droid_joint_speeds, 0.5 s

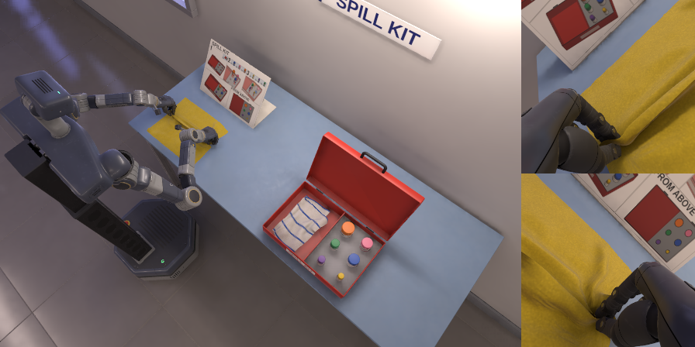R joints 44 41 -86 91 18 -63 39, 525 -115 837, 0 -1 -100, 99 15 0, 0, tips 14 38 125, 21 49 125, 8 52 126, -13 47 121, -27 49 109. L joints 57 49 -97 94 25 -57 41, 518 175 836, 0 0 -100, -99 13 0, 0, tips 15 -38 125, 22 -50 126, 7 -51 125, -12 -47 121, -28 -49 109. Torso joints 621. Base. Camera 13 -1032 2393, 31 33 -89, 67 -74 -4

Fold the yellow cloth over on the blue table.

[-0.05, 0.12, 0.10, 0.16, 0.11, -0.21, 0.02, 1.00, 0.000, 0.000, 0.000, 0.000, 0.000, 0.000, 0.000, 0.000, 0.000, 0.000, 0.000, 0.000, 0.000, 0.000, 0.000, -0.03, 0.11, 0.14, 0.17, 0.12, -0.21, -0.01, 1.00, 0.000, 0.000, 0.000, 0.000, 0.000, 0.000, 0.000, 0.000, 0.000, 0.000, 0.000, 0.000, 0.000, 0.000, 0.000, 0.001, 0.000, 0.000, 0.000]
